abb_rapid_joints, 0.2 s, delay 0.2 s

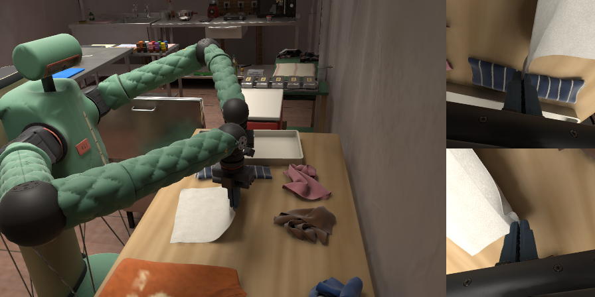R joints 114 55 -110 112 101 -85 -17, 725 -294 116, 2 -1 -100, 94 -34 2, 2. L joints 111 20 -105 101 -77 90 -12, 724 -39 116, 2 20 -98, -100 0 -3, 2. Torso joints 507. Base. Camera 799 -1164 746, -10 88 -46, 99 9 -4
T_ROB_R: MoveAbsJ [114.4,55.5,-110.0,111.7,100.9,-84.7,-16.7], vmax, fine, tool0;
T_ROB_R: g_MoveTo 2.1;
T_ROB_L: MoveAbsJ [110.8,19.9,-105.2,101.1,-76.6,89.8,-12.3], vmax, fine, tool0;
T_ROB_L: g_MoveTo 2.0;
Set_torso [506.9];
Set_base [0.0,0.0,0.0];

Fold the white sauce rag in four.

T_ROB_R: MoveAbsJ [115.9,60.5,-108.9,119.7,95.9,-83.0,-14.7], vmax, fine, tool0;
T_ROB_R: g_MoveTo 0.0;
T_ROB_L: MoveAbsJ [113.2,21.0,-104.8,109.6,-80.0,87.3,-3.3], vmax, fine, tool0;
T_ROB_L: g_MoveTo 5.0;
